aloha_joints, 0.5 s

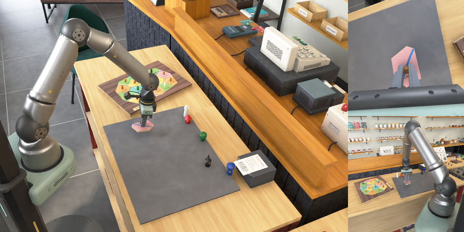R joints 11 35 -25 110 22 50 1, 431 -216 75, -12 13 -98, 76 65 -1, 10. Torso joints 505. Base. Camera -535 -923 1134, 66 37 -65, 50 -87 1
[0.184, 0.605, -0.436, 1.921, 0.377, 0.878, 0.017, 0.09, 0.505, 0.000, 0.000, 0.000]

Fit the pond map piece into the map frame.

[0.051, 0.689, -0.460, 1.760, 0.516, 0.949, 0.469, 0.00, 0.505, 0.000, 0.000, 0.000]
